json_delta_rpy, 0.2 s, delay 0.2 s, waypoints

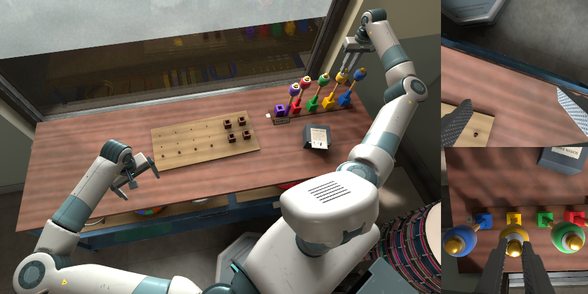R 454 -831 282, 0 0 -100, 62 79 0, 22. L 570 234 253, 0 0 -100, 0 100 0, 128. Base. Camera 99 210 1176, 39 -30 -87, -62 -78 -1

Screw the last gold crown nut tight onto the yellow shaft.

{"right": {"position": {"x": -1.2, "y": -1.6, "z": -6.0}, "grip": 0.00}, "left": {"position": {"x": -0.3, "y": 0.2, "z": 0.0}, "rotation": {"roll": -0.1, "pitch": -0.1, "yaw": 0.0}}, "base": {"forward": 0.4, "left": 0.6, "turn_left": 0.0}}
